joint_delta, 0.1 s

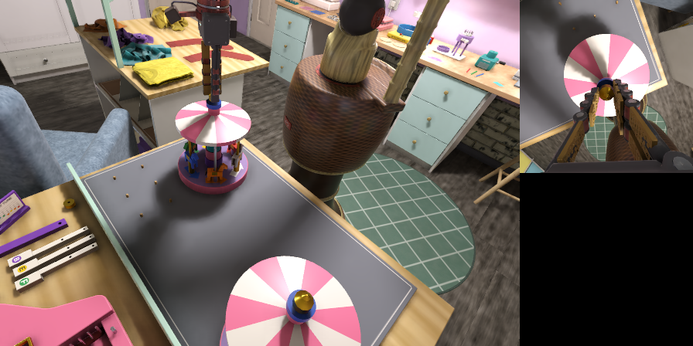R joints -19 0 34 99 0 47 -161, 524 162 276, -1 0 -100, 0 -100 0, 24. Torso joints 249. Camera 638 780 618, -29 -66 -70, -95 29 12

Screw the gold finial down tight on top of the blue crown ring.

R501502503501501494499492
